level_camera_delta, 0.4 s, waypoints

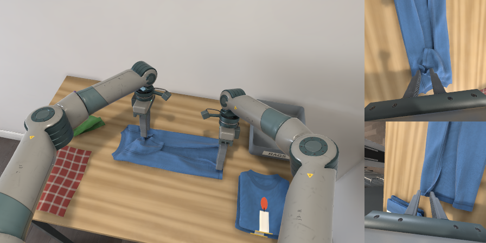R 162 915 463, -9 88 -46, 16 47 87, 30. L -124 903 598, -4 97 -23, -18 -24 -95, 30. Base. Camera 961, 2 81 58, 100 -2 0

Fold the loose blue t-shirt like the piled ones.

R503464517500500500500 L504472526517500496500 B500500500
